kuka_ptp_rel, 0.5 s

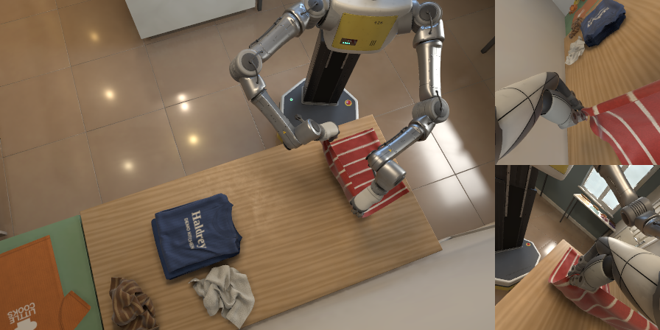R joints 83 60 -97 94 -37 59 87, 529 -125 1024, -3 7 -100, -47 88 8, 0, tips 17 41 135, 26 51 135, 7 53 137, -11 51 132. L joints 73 20 -52 62 59 -63 -4, 835 7 1023, 13 15 -98, -63 78 4, 0, tips 17 -40 134, 23 -54 135, 6 -47 133, -11 -51 131. Torso joints 771. Base. Camera 1183 -419 2459, -33 -2 -94, -7 100 0

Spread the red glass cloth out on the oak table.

R: PTP_REL {A1 3.79, A2 -2.51, A3 -2.26, A4 4.50, A5 -4.42, A6 -5.43, A7 8.45}
R: GRIP(0.3)
L: PTP_REL {A1 -4.18, A2 5.58, A3 2.18, A4 9.05, A5 1.43, A6 -1.03, A7 -0.91}
L: GRIP(0.5)
